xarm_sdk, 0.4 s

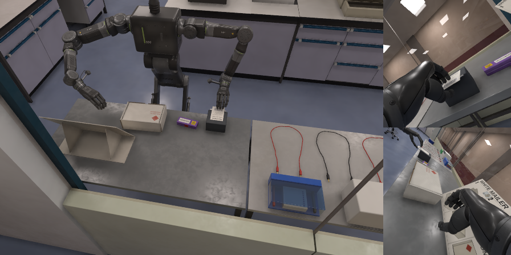R 476 -253 140, 11 29 -95, 33 89 31, 50, tips 15 14 124, 21 79 125, 4 80 125, -12 80 121, -27 82 109. L 326 446 79, 74 -2 -67, -67 1 -74, 26, tips 15 -27 125, 21 -69 125, 4 -68 125, -12 -68 122, -28 -70 109. Base. Camera 1490 495 1236, -64 -12 -76, -17 99 -2
right.set_servo_cartesian([475.9, -252.6, 139.5, 161.8, 0.2, 159.3])
right.set_gripper_position(442)
right.move_thumb(14.9, 14.3, 124.3)
right.move_index(20.8, 78.8, 125.2)
right.move_middle(4.3, 79.7, 125.0)
right.move_ring(-12.2, 80.1, 121.1)
right.move_little(-27.1, 82.1, 108.8)
left.set_servo_cartesian([326.3, 446.0, 78.7, -132.1, -0.3, -91.2])
left.set_gripper_position(231)
left.move_thumb(14.9, -27.3, 124.7)
left.move_index(21.0, -68.9, 125.2)
left.move_middle(4.1, -67.9, 125.4)
left.move_ring(-12.1, -68.5, 121.8)
left.move_little(-27.5, -69.8, 109.1)
base.move(0.0, 0.0, 0.0)

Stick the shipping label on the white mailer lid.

right.set_servo_cartesian([475.8, -252.7, 139.6, 161.8, 0.1, 159.3])
right.set_gripper_position(445)
right.move_thumb(15.0, 13.9, 124.0)
right.move_index(20.8, 78.9, 125.2)
right.move_ring(-12.1, 80.2, 121.1)
right.move_little(-27.2, 82.7, 108.7)
left.set_servo_cartesian([330.5, 445.9, 80.2, -132.1, -0.3, -91.2])
left.set_gripper_position(104)
left.move_thumb(15.0, -35.5, 124.7)
left.move_index(21.0, -62.4, 125.2)
left.move_middle(4.1, -59.7, 125.5)
left.move_ring(-12.1, -60.3, 121.8)
left.move_little(-27.5, -61.7, 109.1)
base.move(0.0, -0.1, 0.0)
